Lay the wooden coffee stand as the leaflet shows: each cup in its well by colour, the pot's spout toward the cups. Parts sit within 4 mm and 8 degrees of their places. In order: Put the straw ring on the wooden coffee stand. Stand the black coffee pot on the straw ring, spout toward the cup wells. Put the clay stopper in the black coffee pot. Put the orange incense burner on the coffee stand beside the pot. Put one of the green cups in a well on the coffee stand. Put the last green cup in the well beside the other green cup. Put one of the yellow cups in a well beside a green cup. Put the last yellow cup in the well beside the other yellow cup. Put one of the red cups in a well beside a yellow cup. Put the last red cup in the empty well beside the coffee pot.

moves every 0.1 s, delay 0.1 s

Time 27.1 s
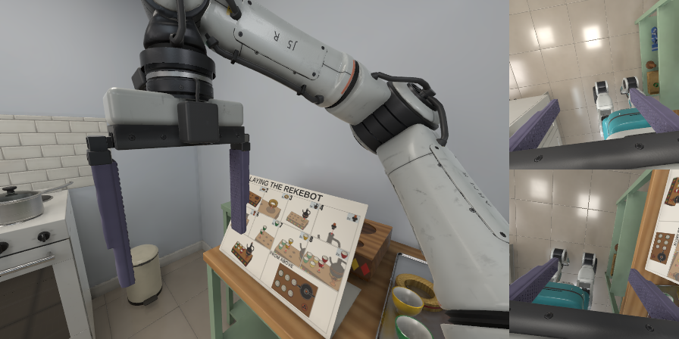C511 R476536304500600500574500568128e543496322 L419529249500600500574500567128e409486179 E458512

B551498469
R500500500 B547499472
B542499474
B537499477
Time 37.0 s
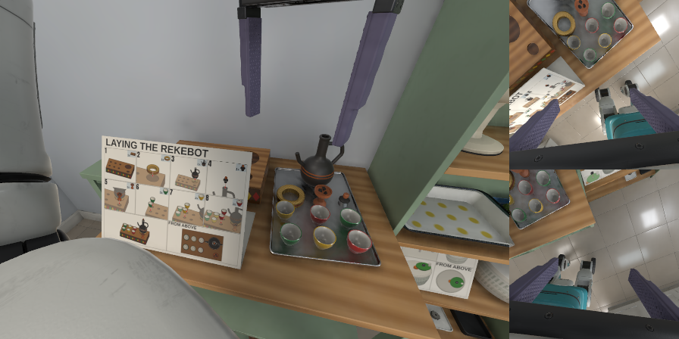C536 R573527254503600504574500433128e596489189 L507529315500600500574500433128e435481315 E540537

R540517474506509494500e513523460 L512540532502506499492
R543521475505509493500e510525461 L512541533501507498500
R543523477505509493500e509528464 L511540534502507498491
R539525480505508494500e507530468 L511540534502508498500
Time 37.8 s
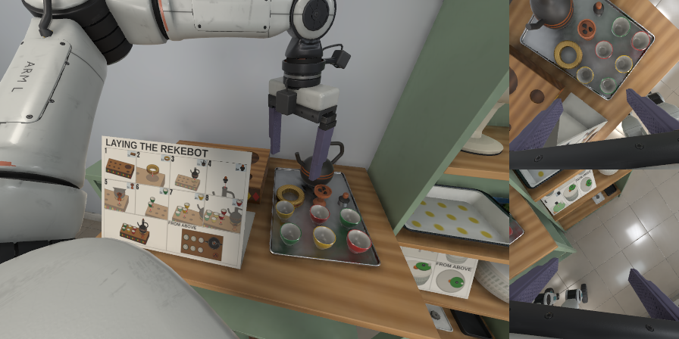C536 R604546236520597515558501419128e604512160 L517565344505600503557500418116e439498330 E540537

L511541533502507497497e509521512
L511541533501507498500e511521511
L511541532501507498500
L511542531502506498500
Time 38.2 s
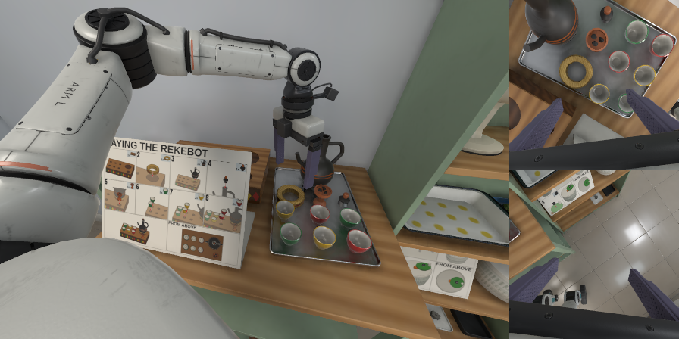C536 R604548236521597515557500418128e604514159 L521584359508600504547499412116e444507335 E540537

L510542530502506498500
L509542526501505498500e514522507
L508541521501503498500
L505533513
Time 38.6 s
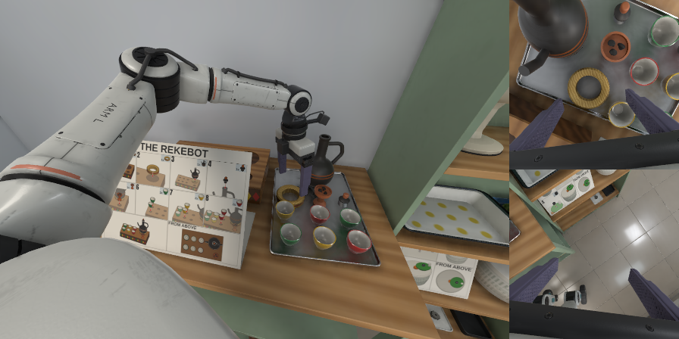C536 R604548236521597515558500418128e604514159 L525604371510599504540499408113e450518339 E540537

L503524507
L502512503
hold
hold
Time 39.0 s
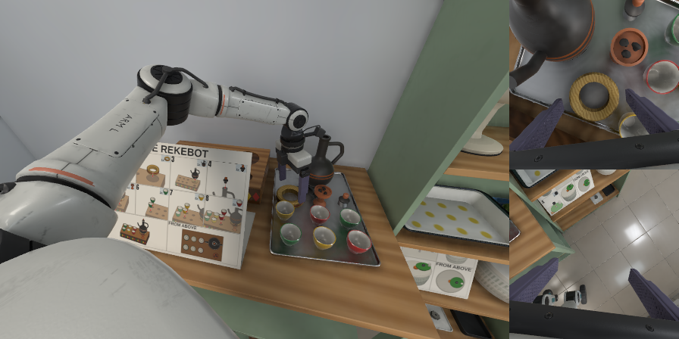C536 R604549236521597515557500418128e604514159 L526613374511599504539500408113e453525341 E540537

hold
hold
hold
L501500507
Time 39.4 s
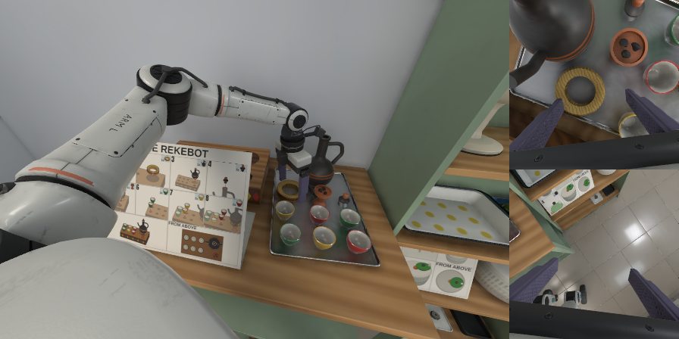C536 R604549236521597515557500418128e604514159 L526613374511599505539500408113e453524341 E540537

L502500515
L503501517
L503502516
L502501510501500500500
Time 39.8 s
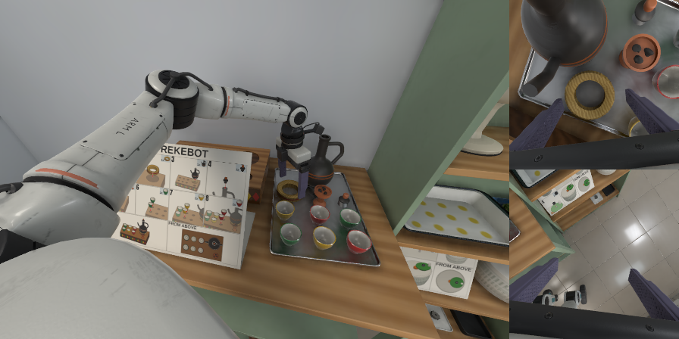C536 R604549236521597515557500418128e604514159 L527613380511599504539500408113e456527341 E540537

hold
hold
hold
L499510501
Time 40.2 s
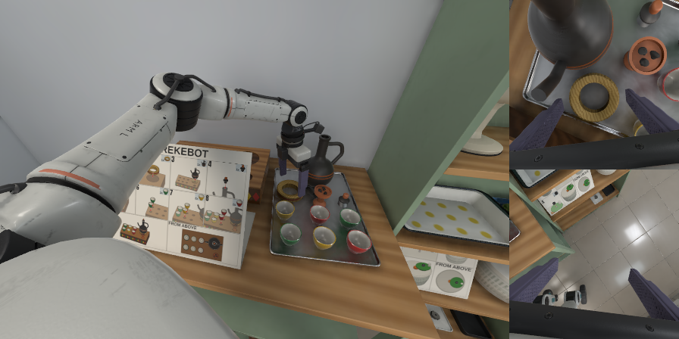C536 R604549236521597515557500418128e604514159 L528613382511599505539500408113e458528341 E540537

L499518501e502506500
L499519500e503505500
L500515500
L500509500
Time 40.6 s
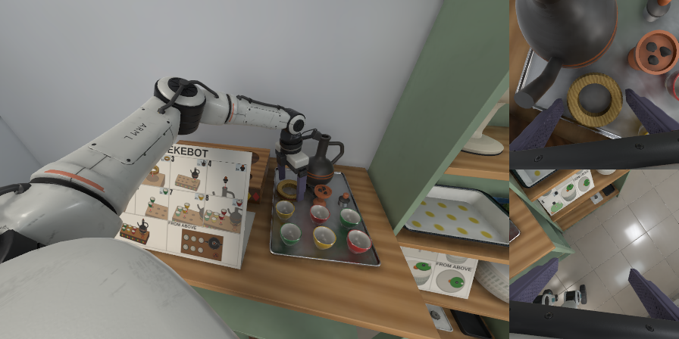C536 R604548236521597515557500418128e604514159 L527620382511599505539500408113e458529341 E540537

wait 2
L500500500500500500460
L500500500500500500460
L500500500500500500460
hold
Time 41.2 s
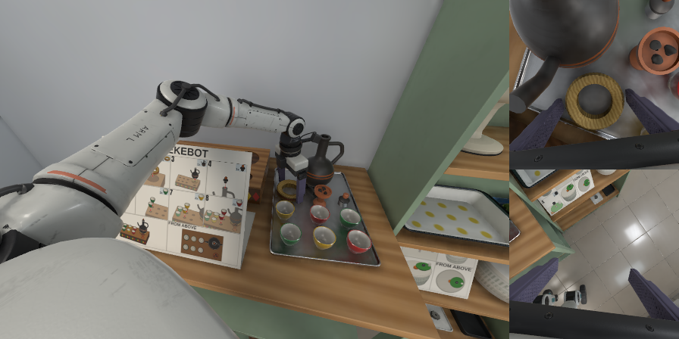C536 R604548236521597515557500418128e604514159 L527621382511599505539500408111e459531341 E540537

L500500500500500500460
L500500500500500500490
L500500500500500500490
L500500500500500500490
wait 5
L500493500
L500484500
